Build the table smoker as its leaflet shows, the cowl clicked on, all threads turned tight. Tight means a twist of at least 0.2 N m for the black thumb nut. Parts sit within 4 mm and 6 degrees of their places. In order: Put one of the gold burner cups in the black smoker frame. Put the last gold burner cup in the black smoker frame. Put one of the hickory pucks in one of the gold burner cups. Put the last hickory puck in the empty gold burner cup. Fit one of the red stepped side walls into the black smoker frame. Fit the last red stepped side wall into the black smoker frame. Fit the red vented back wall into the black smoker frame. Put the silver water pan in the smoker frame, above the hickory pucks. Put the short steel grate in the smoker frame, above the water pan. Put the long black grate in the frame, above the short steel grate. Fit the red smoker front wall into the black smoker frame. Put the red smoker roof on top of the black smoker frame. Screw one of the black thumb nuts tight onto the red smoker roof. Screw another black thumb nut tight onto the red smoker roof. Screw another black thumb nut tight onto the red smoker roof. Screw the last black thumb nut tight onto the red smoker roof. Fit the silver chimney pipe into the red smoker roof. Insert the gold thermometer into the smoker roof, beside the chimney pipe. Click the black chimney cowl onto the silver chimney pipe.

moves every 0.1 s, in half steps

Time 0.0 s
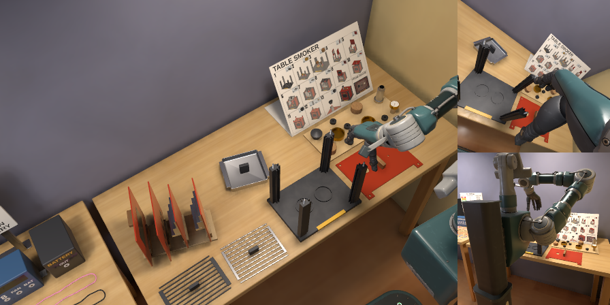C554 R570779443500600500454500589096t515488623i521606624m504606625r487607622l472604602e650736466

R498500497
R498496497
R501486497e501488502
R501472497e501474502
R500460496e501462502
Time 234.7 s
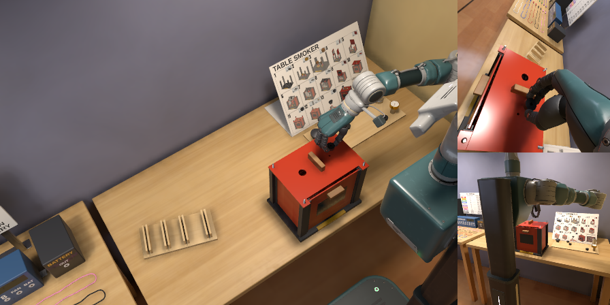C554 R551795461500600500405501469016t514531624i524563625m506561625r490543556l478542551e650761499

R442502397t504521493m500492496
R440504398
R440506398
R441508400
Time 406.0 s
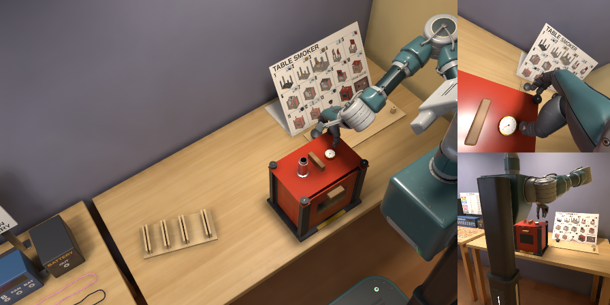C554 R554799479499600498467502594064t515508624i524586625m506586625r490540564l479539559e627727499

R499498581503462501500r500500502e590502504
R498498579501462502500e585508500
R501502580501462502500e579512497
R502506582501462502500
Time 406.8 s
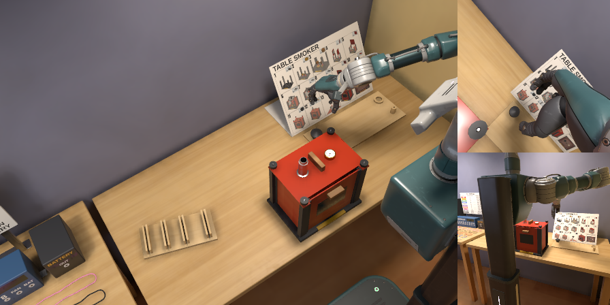C554 R555804513501600499422501563064t515508624i524586625m506586625r490540566l478539560e653732498

R501550561501462502500e508520502
R502560551501462502500
R499566543501462502500
R499574532501462502500
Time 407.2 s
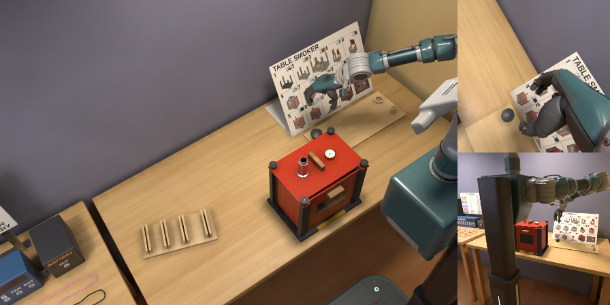C554 R555817524500600499408501539064t515508624i524586625m506586625r490540566l478539560e652737499

R498578523503462501500
R500582512503462501500
R500582504501460502500
R500580500501460502500
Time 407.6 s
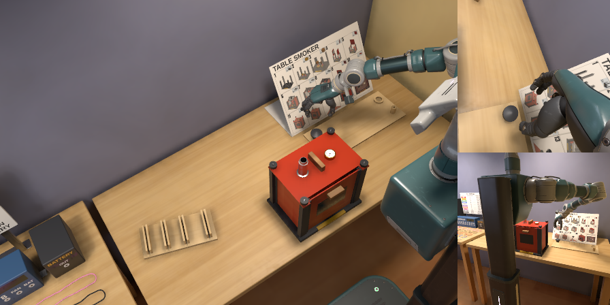C554 R555834527500600499401500512064t515508624i524586625m506586625r490540566l478539560e649750500

R499578498503462501500e478576495
R500570496503468501500e477564493
R498558494501474502500e479556492
R500540496501480502500
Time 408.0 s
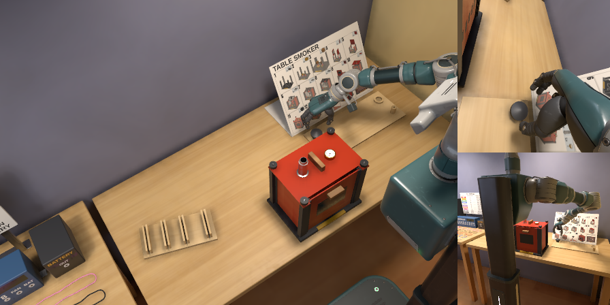C554 R555848527500600499400500490064t515508624i524586625m506586625r490540566l478539560e645764499

R499526498501486502500
R501512497
hold
R500498496502500499500
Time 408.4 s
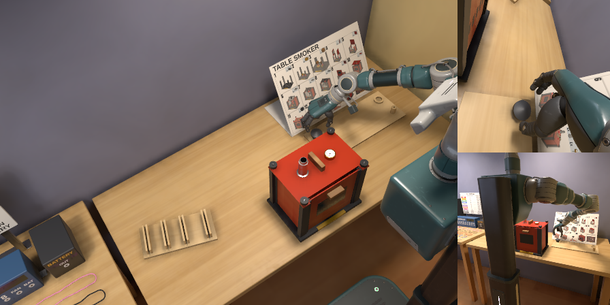C554 R555851527499600500401499486064t515508624i524586625m506586625r490540566l478539560e643767498

R499498498
R499500498
R498510501
R499524503
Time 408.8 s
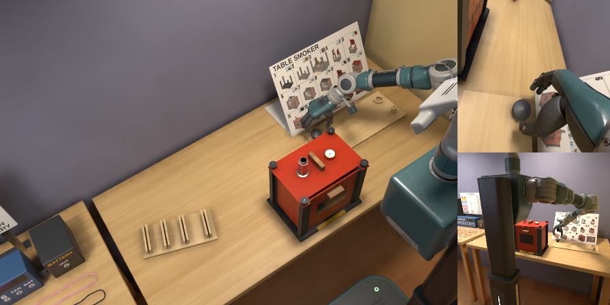C554 R555852528500600500401500486064t515508624i524586625m506586625r490540566l478539560e643768498

R499538503
R501544502
R501538497
R501528497
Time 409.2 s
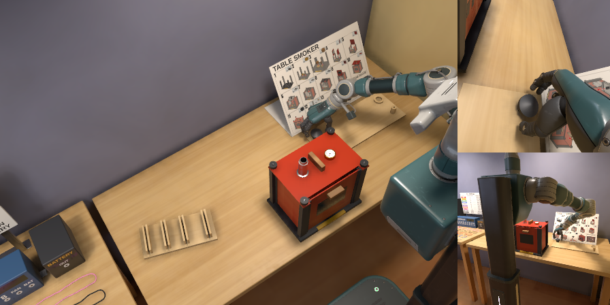C554 R555861528500600500401500486064t515508624i524586625m506586625r490540566l478539560e640774497

hold
R500504496
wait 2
Rt500504500i500497500m500497500
R499498498t500510500i500491500m500492500
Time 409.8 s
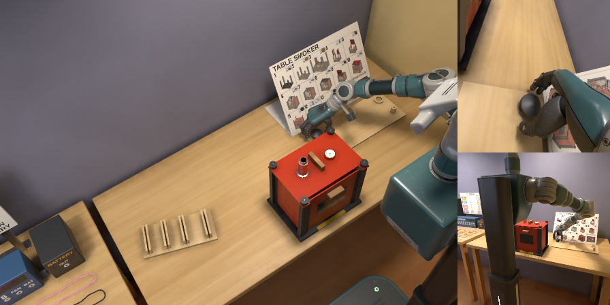C554 R555862528500600500401500486063t515508624i524586625m506586625r490540566l478539560e639775496

Rt500513500i500488500m500488500
Rt500512500i500488500m500488500
Rt500504500i499498500m500498500
Rt501517497i499493499m500494498r500501498l501500498
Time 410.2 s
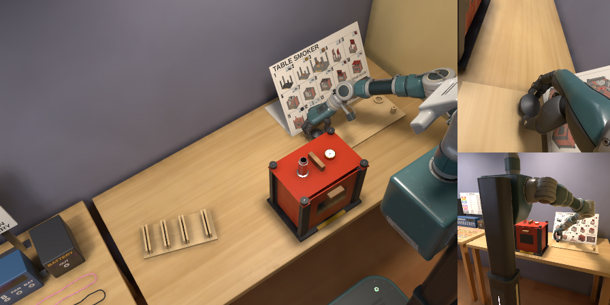C554 R555862529500600500401500486042t515518624i524575626m506575626r490540566l478539560e639775496

Rt503532490i498485496m500487495r500500497
Rt504539486i498480495m500481493l501500497
R501496497t504537486r500500497
R501480497t504537486i498477494m499479493r500500497l501500497
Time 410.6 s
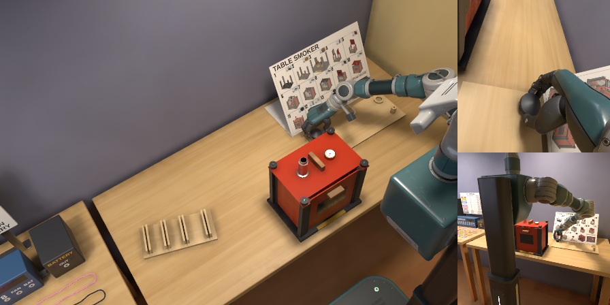C554 R555862528500600500401500486038t515522624i524575625m506575625r490540563l479539557e639775496

R501458497t504535488i498479495m499481494r500500497e508472509
R501432497t503531490i497481496m499483495r500500497l500500498e514454515
R499414498t503527492i497485497m500486496r500501497l500500498
R500400496t502523494i498487498m500489497l500500498
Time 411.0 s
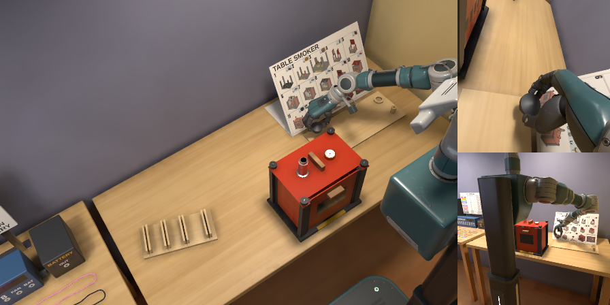C554 R555850529500600500401500486038t515521624i524575625m506574625r490540559l479539554e643767499

R500390496t502519496i499489498m500491498r500501498l500501498
R498386494t502516496i499490498m500492498e523436507
R498388489t502516497r499501498e518438505
R495388482l500501499e514442503
